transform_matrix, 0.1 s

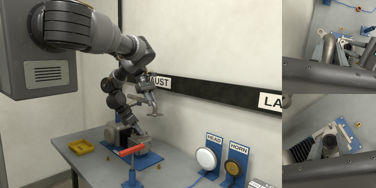R 524 -63 149, 51 -26 -82, -45 -89 0, 35. L 632 -50 273, -7 -57 -82, -99 11 0, 27. Camera -176 -733 561, 71 67 -22, 69 -72 1
right matrix: 0.732 -0.449 0.512 0.524 -0.365 -0.894 -0.261 -0.063 0.575 0.004 -0.818 0.149; gripper: 0.035
left matrix: -0.091 -0.994 -0.066 0.632 -0.815 0.113 -0.568 -0.050 0.572 0.002 -0.820 0.273; gripper: 0.027

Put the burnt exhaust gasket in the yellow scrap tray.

right matrix: 0.730 -0.449 0.515 0.524 -0.366 -0.893 -0.261 -0.063 0.577 0.002 -0.816 0.161; gripper: 0.000
left matrix: -0.091 -0.994 -0.064 0.632 -0.817 0.111 -0.566 -0.050 0.569 0.001 -0.822 0.274; gripper: 0.000
